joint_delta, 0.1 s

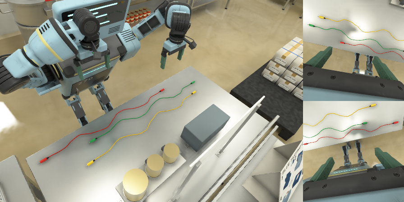R joints 166 25 -80 94 -44 112 -98, 353 -94 1229, 0 0 -100, 0 -100 0, 110. L joints 0 138 61 92 131 -103 44, 454 268 1178, 0 0 -100, 0 -100 0, 110. Torso joints 349. Base. Camera 927 -357 1767, -44 48 -76, 66 75 9

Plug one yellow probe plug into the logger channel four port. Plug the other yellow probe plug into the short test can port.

R492522478529471491535488 L508480472522469518542488 B500500500
